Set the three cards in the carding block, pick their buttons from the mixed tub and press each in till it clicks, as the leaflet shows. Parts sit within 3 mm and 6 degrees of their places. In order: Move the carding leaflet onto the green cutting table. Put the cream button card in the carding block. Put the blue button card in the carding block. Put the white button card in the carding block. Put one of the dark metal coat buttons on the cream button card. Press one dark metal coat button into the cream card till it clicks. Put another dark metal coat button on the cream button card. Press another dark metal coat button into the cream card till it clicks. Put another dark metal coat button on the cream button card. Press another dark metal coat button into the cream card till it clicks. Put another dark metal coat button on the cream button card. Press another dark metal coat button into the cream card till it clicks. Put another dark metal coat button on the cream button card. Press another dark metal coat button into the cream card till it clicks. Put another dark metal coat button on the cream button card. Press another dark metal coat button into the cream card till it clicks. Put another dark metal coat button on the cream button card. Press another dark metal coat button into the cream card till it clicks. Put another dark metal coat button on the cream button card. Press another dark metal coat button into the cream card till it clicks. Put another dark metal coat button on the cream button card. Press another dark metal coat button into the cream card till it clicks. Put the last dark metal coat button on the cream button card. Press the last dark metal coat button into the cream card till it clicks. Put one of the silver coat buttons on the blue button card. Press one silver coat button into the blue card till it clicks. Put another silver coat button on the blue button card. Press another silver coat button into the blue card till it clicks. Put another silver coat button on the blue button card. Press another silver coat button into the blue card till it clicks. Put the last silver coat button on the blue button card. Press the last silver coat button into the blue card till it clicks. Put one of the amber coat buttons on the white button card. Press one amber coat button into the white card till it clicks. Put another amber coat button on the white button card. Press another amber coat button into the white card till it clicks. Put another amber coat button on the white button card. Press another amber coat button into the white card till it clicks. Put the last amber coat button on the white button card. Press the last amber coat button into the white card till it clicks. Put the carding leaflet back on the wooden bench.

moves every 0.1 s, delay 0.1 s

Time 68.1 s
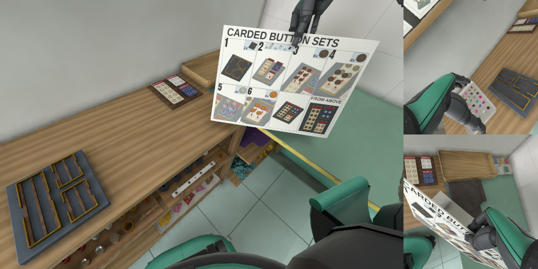C550 R573543375489587452509549587000t516539624i521551626m504551624r488549621l473547609e601524305 L384542259500600499537499407096t515512623i521394624m504394625r487393622l472396602e389548172 E478544

R550499488499512499500
R543499489499511500500
R536499491500509500500
R525499494500506500500
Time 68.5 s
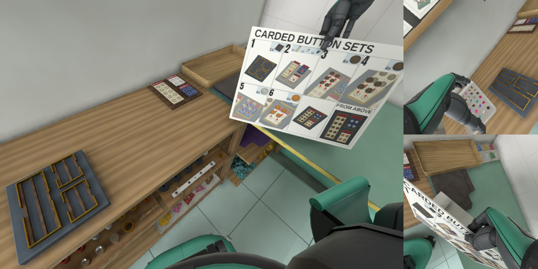C550 R592543371481587454523550584000t516539624i521551626m504551624r488549621l473547609e608525298 L384542259500600499537499407096t515512623i521394624m504394625r487393622l472396602e389548173 E478544

R516498496500504500500
R507498498
hold
hold
